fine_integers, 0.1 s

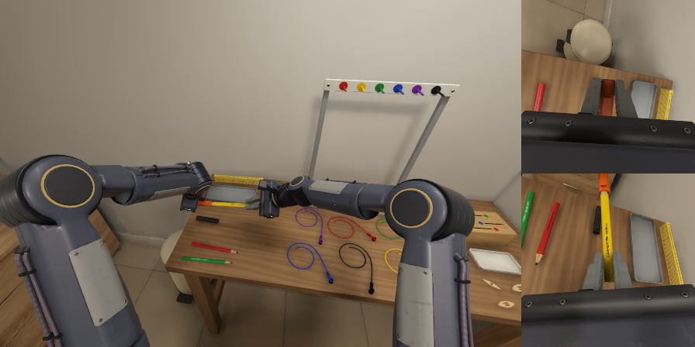R 580 133 140, 22 77 -60, 90 7 42, 13. L 564 347 137, 35 42 -84, 91 7 42, 18. Camera 58 14 709, 77 12 -63, 15 -99 0
58030,13327,14014,-15410,-20450,-11885,1269,56445,34744,13734,-19381,-23009,-8980,1801

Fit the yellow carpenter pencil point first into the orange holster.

57880,15683,14022,-15417,-20446,-11909,0,56451,34757,13725,-19382,-23012,-8977,4
